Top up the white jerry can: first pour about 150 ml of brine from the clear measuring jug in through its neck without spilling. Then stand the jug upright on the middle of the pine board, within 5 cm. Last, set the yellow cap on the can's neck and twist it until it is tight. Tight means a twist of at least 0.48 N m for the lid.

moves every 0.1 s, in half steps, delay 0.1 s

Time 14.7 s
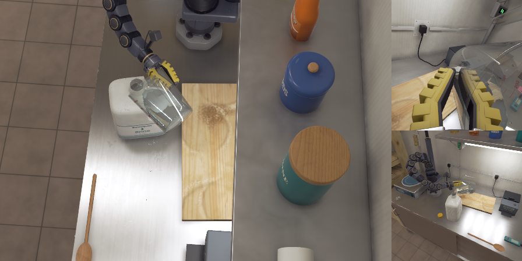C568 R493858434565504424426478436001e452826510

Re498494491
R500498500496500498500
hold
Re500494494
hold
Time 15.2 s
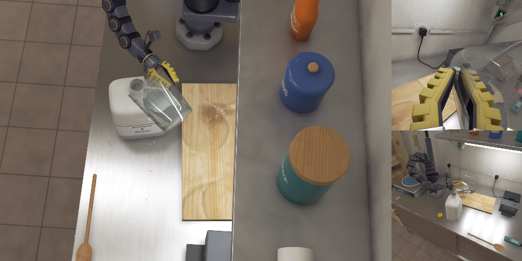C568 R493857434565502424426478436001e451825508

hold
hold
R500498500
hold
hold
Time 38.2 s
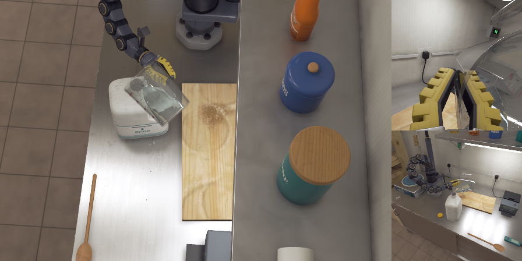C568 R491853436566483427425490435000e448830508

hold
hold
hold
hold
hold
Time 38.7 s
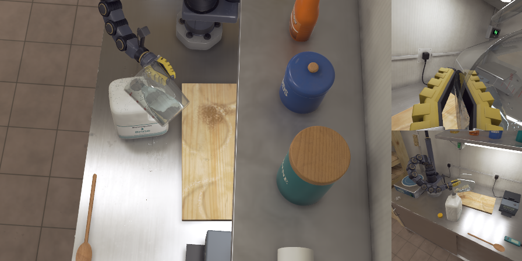C568 R491853436566483427425489434000e448830508

hold
hold
hold
hold
hold
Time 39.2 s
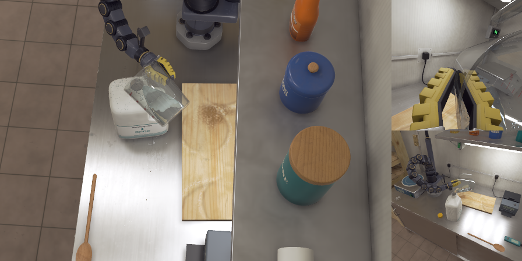C568 R491853436566483427425489434000e448830508

hold
hold
hold
hold
R500500500497500500500
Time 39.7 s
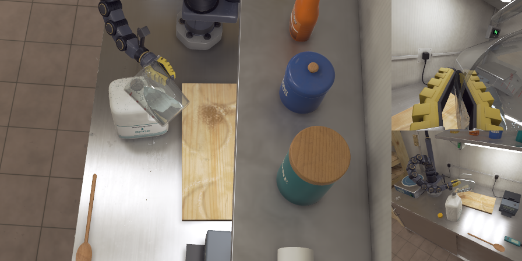C568 R491853436566483427425489434000e448830508

hold
R500500497
R500498497497500500500
hold
R499500499497500500500
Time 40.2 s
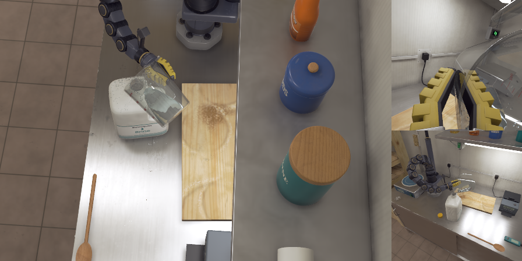C568 R491853435566481427425489435000e448831507

hold
R500498497497500497500
hold
R499500499497500500500
R499500499497500500500
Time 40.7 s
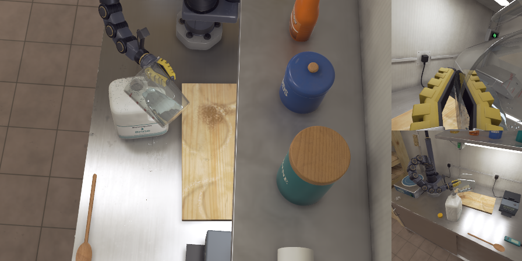C568 R491853435566479428425489435000e448832507

hold
R501498499497500500500
hold
R501500499497500500500
hold
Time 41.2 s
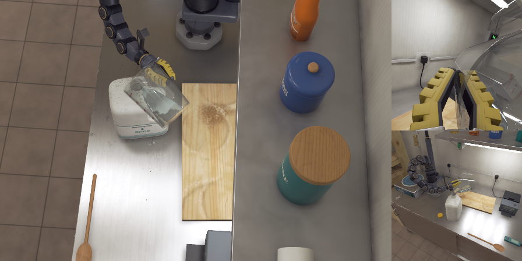C568 R491853435566478428425488435000e448833506

R500500500499500499500
hold
hold
hold
R501500499500498503500
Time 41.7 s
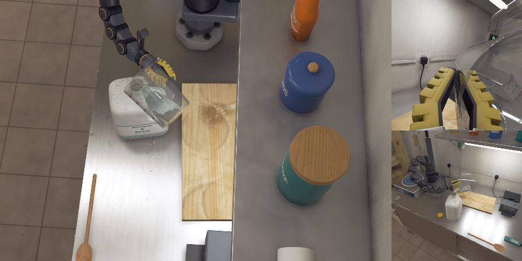C568 R491853435566477428425489435000e448833506

R501502499502498506500
R503504497507498507500
R504504499508498509500
R504506499508498509500
R503506497509498510500
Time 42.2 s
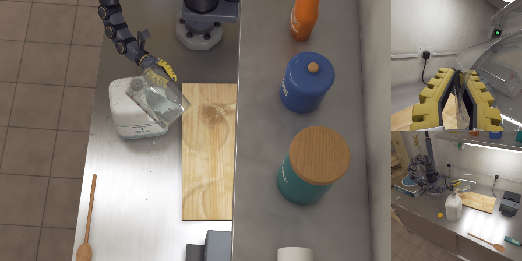C568 R492854434568485428427488433000e449829505

R504506496508498512500
R506506498508498512500
R504506499509498510500
R503506497509498510500
R504504496509498513500
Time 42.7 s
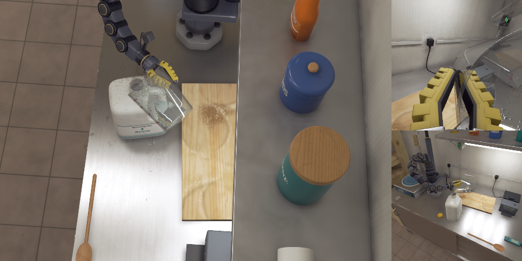C568 R493856434571499429430487430000e451822503

R507504496512500513500
R507504493513500515500
R509504492515500516500
R510502491517500519500
R512504489520500520500
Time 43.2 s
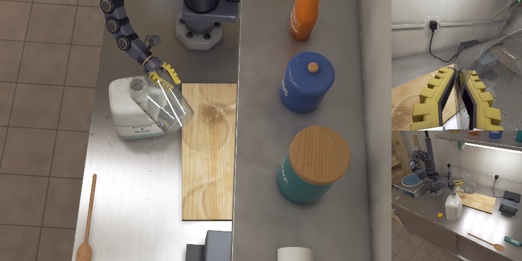C568 R495858432570518431432486428000e456812500

R514506485521500521500
R518506484523500525500
R519506483524500527500
R521508481524498527500
R528514483522494528500
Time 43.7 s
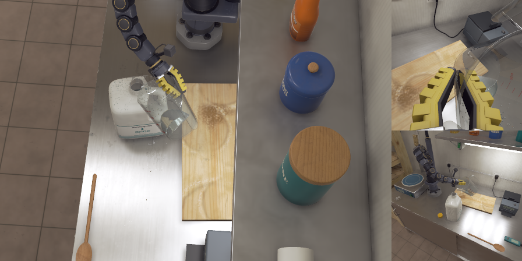C568 R499860428562549438435487425000e471797490

R533522489522490528500
R537532494520484528500
R541538498515480526500
R544544501513476523500
R546548504511472525500
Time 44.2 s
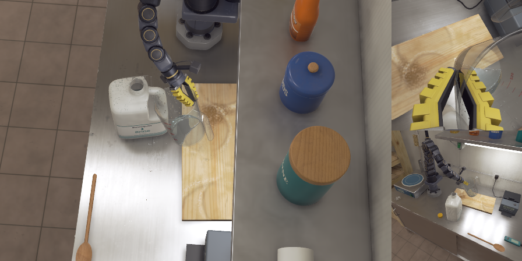C568 R509868426553573458450487414000e489793475

R548550506510472523500
R548550506510472523500
R545558506510472523500
R545564506510474520500
R539570505509478516500
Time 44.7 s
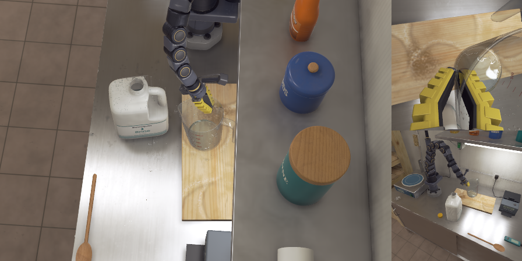C568 R522883427544588480477489403000e506799462

R531574505506482513500
R520570504504490510500
R513564502501494507500
R507546502
R504530502500498500500
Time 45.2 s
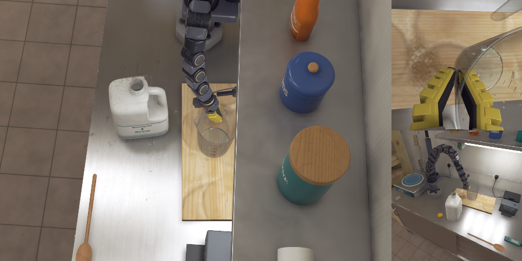C568 R529902428536593489491492401000e510811452

R503512500
hold
hold
hold
R500504500
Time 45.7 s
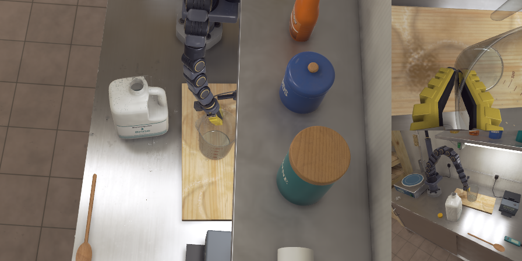C568 R529905428537592490491492401000e510812451

R500508500
R500508500
R499508499
R499510499
R500510500
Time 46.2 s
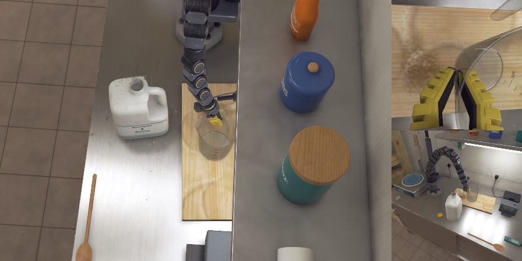C568 R529907428537592489491492401000e509814450

R501498501
hold
hold
hold
hold
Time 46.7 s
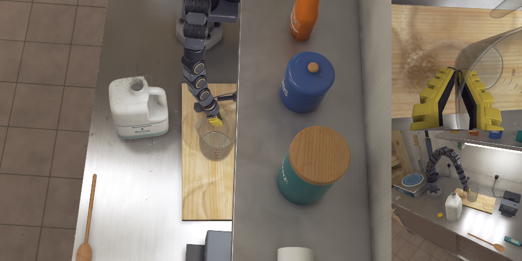C568 R529907428537592490491492401000e509814450

hold
R499500501500500500534
hold
hold
R500500500
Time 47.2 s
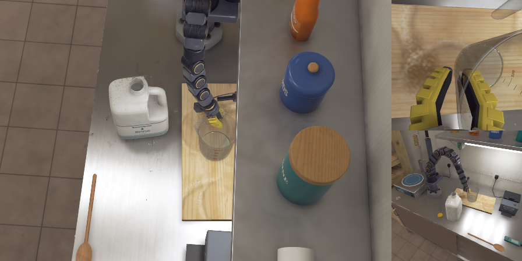C568 R529907428537592490491492401037e509814450

hold
hold
hold
hold
R496490501
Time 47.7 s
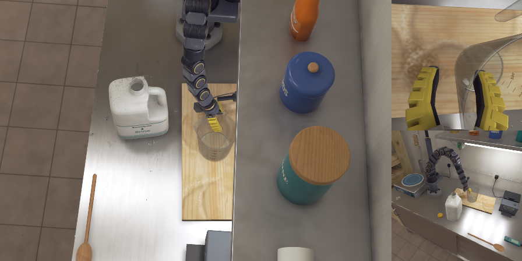C568 R529907428537592490491492401042e509814450

R490474504
R481450506
R473430508
R464414511500496503500
R459406514498492504503
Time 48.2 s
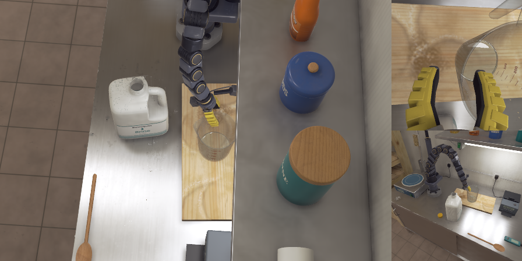C568 R524894429536593490492492401042e510802459

R456398520495484510500
R450394525492474515504
R444394531489464518500
R440398532487460519503
R430410538489456523500
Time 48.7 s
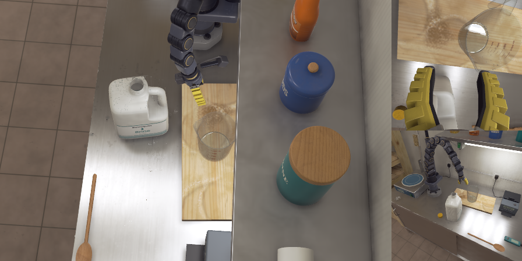C568 R510866436527596489516485402053e512784477

R416430547490452525500
R403456554491448526500
R394482559493446528506
R391498561495446528500
R390506560495448528503
